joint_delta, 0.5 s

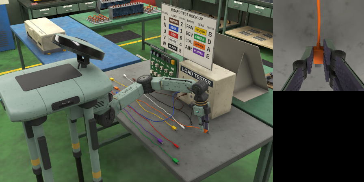R joints -20 95 77 93 -97 -92 4, 709 -287 901, 4 -19 -98, 98 20 0, 16. Torso joints 598. Base. Camera -327 -1225 1900, 47 74 -49, 84 -54 -2

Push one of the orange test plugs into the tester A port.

R358545439551457452366484 T502 B500500500
